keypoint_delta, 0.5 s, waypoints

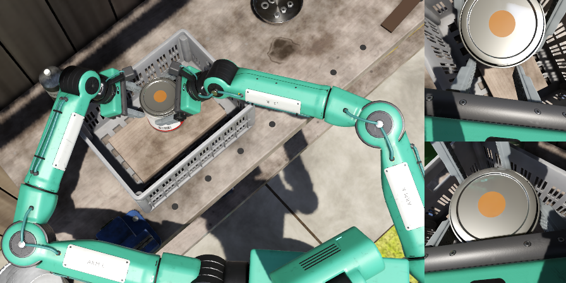R -214 1446 606, -76 65 2, 3 0 100, 105. L -273 1436 600, 48 87 12, 8 9 -99, 56. Camera 2532, -6 94 32, 100 6 0

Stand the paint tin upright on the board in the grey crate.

R492552492498498508497499489 L504553495504496505504497496
